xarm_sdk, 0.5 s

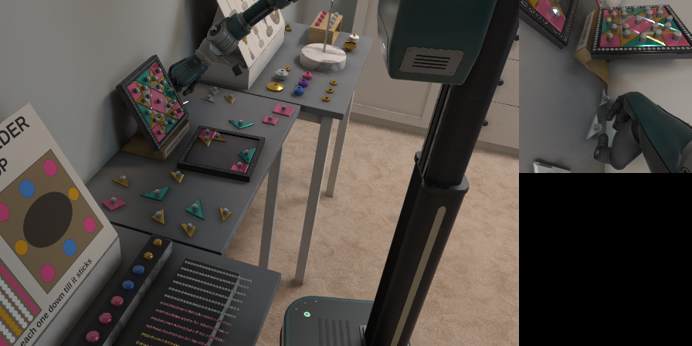R 578 -402 822, 35 -21 -91, 61 79 6, 13, tips 17 27 106, 18 67 108, 6 44 74, -10 40 66, -22 39 59. Base. Camera 333 1042 1640, -1 -80 -60, -100 -5 8
arm.set_servo_cartesian([577.9, -402.2, 821.5, 176.4, 23.9, 140.9])
arm.set_gripper_position(118)
arm.move_thumb(16.9, 26.9, 106.0)
arm.move_index(17.5, 66.7, 107.6)
arm.move_middle(6.2, 43.6, 74.2)
arm.move_ring(-10.2, 39.9, 65.9)
arm.move_little(-21.6, 38.6, 59.2)
base.move(0.0, 0.0, 0.0)

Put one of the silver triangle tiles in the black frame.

arm.set_servo_cartesian([579.8, -401.1, 804.0, 176.4, 23.9, 140.8])
arm.set_gripper_position(46)
arm.move_thumb(16.9, 31.8, 106.0)
arm.move_index(18.5, 59.3, 107.7)
arm.move_middle(6.2, 43.7, 74.3)
arm.move_ring(-10.3, 39.8, 65.9)
arm.move_little(-21.2, 38.5, 59.3)
base.move(0.1, 0.0, 0.0)
